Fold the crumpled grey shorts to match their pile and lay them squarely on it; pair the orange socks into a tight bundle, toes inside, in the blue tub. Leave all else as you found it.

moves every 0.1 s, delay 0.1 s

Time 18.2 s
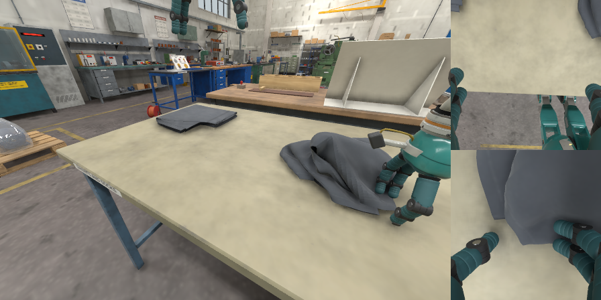C529 R587564305500600501548499588059t500461646i512538646m488538647e605488234 L496486349501600500587499451126t500575645i512426647m488426647e432450317 E530530

Ri500502501
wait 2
R500504499501500499500t500503500i500499501m500498500
R500504499503500498500t500509498i500494500m500493499
R500504499503500497500t500504499i500498500m500497499
R499503499503500497500t500510498i500492499m500492499
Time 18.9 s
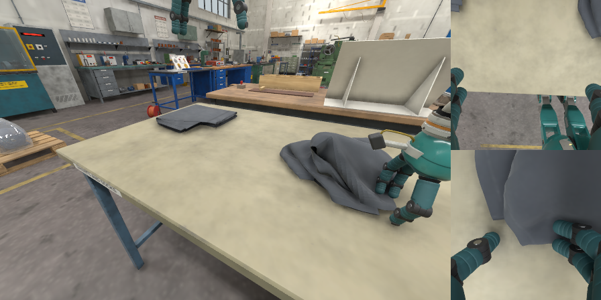C529 R587564305502600505548495587054t500464646i512536646m488536647e606488233 L496486349501600500587499451126t500575645i512426647m488426647e432450317 E530530

R499502499502500498500t500501500i500499500m500499500
R500502499501500499500t500508499i500494500m500494500
Rt500515497i500488499m500488498
Rt500517496i500486498m500486497
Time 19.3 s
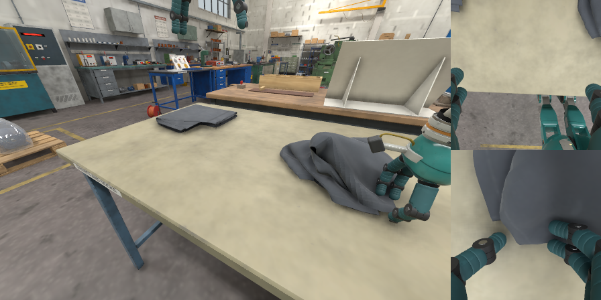C529 R586564305505600508548491587044t500470644i512532646m488531646e607488231 L496486349501600500587499451126t500575645i512426647m488426647e432450317 E530530

R500501500501500500500t500522492i500480495m500481495
Rt500513496i500486497m500487497
Rt500503501i500494500m500495500
Rt500496504i500501502m500501502
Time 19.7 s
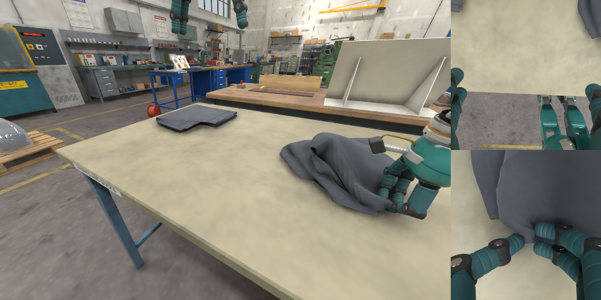C529 R586565305505599509548490587004t500492638i512515643m488513642e608489231 L496486349501600500587499451126t500575645i512426647m488426647e431450317 E530530

R500500500501500499500t500493504i500503502m500504503
R500501500t500492504i500503502m500505503
Rt500492504i500504503m500505503
Rt500497503i500501502m500501502
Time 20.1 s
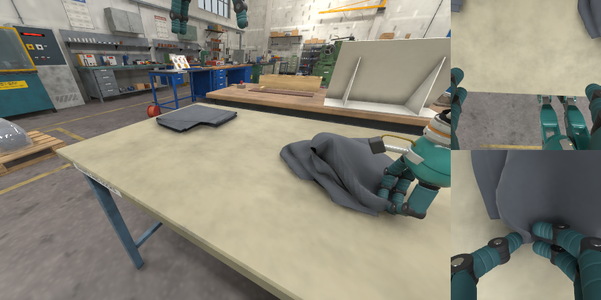C529 R586565305506599510548488587012t500486643i512515644m488515645e608489230 L496486349501600500587499452126t500575645i512426647m488426647e431450317 E530530

Rt500505499i500498500m500496499
R500502500501500500500t500515493i500489496m500487495
R500502500t500525487i500481492m500479491
Rt500524487i500481492m500480491
